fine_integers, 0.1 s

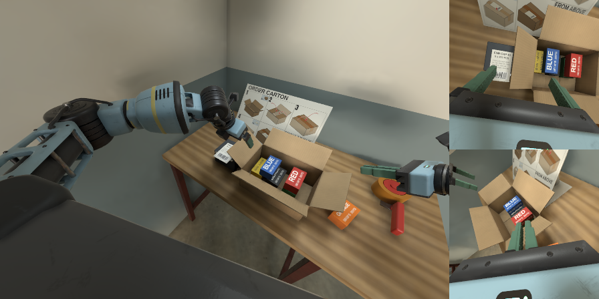R 516 -264 253, 49 65 -59, 72 -68 -15, 6. L 569 129 223, 46 -22 -86, -39 -92 3, 109. Base. Camera 114 26 610, 68 23 -69, 32 -95 0
51598,-26421,25294,-22716,-8794,-10541,626,56924,12893,22340,28490,-5589,7790,10948,0,0,0

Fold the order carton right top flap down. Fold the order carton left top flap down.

51170,-29680,21681,-22865,-9031,-11239,0,58132,13083,21396,27437,-7496,8552,10943,4,7,-1
